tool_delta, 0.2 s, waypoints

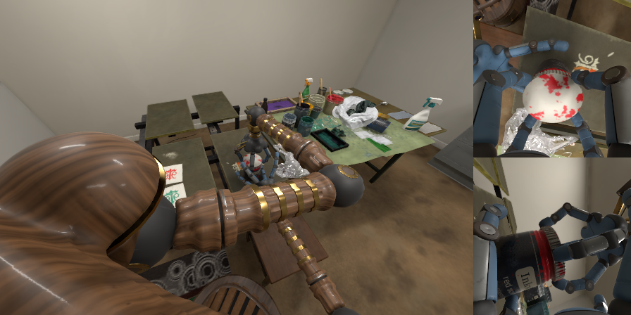R 92 654 590, -37 -34 86, 78 -61 10, 195, tips 0 -110 178, 139 0 161, 0 140 160, -109 1 179. L 86 643 613, 1 100 1, -99 0 16, 98, tips 0 58 178, 56 -5 178, -5 -60 178, -61 2 178. Camera 776, 0 71 70, 100 0 0

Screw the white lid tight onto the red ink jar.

R500500500501499499500t500500500i501500499m500499500r499499500 L500501505499501499485t500467489i455502481m502549481r550501481
